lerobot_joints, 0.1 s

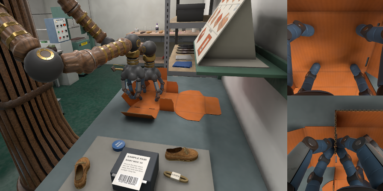R joints 23 51 -88 95 53 -95 27, 587 38 77, -3 0 -100, 73 68 -2, 6, tips 0 -13 179, 14 1 179, 2 13 180, -12 -2 178. L joints 45 37 -79 92 36 -98 -10, 648 178 21, 1 0 -100, -68 73 0, 118, tips 0 69 178, 69 -1 179, 0 -68 179, -72 -2 179. Torso joints 472. Base. Camera 855 -794 500, -22 87 -44, 97 23 -4
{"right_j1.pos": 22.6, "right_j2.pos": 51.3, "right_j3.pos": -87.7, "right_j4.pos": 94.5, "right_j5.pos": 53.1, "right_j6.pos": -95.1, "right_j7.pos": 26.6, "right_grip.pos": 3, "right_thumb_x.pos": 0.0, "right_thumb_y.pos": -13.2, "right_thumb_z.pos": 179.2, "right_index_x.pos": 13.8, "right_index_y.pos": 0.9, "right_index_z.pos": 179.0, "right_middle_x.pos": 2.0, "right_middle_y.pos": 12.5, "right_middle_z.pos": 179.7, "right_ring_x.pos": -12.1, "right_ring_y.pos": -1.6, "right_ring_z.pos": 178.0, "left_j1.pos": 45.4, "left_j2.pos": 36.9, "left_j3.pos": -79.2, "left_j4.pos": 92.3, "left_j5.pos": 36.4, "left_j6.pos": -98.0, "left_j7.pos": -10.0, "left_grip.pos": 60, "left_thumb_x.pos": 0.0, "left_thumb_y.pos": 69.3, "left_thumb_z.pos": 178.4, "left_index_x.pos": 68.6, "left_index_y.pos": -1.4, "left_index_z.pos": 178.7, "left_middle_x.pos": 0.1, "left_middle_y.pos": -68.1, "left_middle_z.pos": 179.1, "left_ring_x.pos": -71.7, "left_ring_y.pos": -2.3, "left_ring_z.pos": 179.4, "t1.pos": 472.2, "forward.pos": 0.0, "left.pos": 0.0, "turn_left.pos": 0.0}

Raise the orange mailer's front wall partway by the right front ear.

{"right_j1.pos": 22.6, "right_j2.pos": 51.4, "right_j3.pos": -87.5, "right_j4.pos": 94.4, "right_j5.pos": 53.1, "right_j6.pos": -95.2, "right_j7.pos": 26.8, "right_grip.pos": 4, "right_thumb_x.pos": 0.0, "right_thumb_y.pos": -13.3, "right_thumb_z.pos": 177.9, "right_index_x.pos": 14.8, "right_index_y.pos": 0.9, "right_index_z.pos": 177.0, "right_middle_x.pos": 2.0, "right_middle_y.pos": 13.5, "right_middle_z.pos": 177.7, "right_ring_x.pos": -13.1, "right_ring_y.pos": -1.6, "right_ring_z.pos": 176.9, "left_j1.pos": 45.4, "left_j2.pos": 36.3, "left_j3.pos": -79.9, "left_j4.pos": 90.4, "left_j5.pos": 35.8, "left_j6.pos": -96.4, "left_j7.pos": -10.7, "left_grip.pos": 62, "left_thumb_x.pos": 0.0, "left_thumb_y.pos": 69.3, "left_thumb_z.pos": 178.4, "left_index_x.pos": 73.5, "left_index_y.pos": -0.5, "left_index_z.pos": 181.7, "left_middle_x.pos": 0.0, "left_middle_y.pos": -70.9, "left_middle_z.pos": 179.2, "left_ring_x.pos": -75.8, "left_ring_y.pos": -2.3, "left_ring_z.pos": 181.4, "t1.pos": 470.6, "forward.pos": -0.1, "left.pos": 0.0, "turn_left.pos": 0.0}
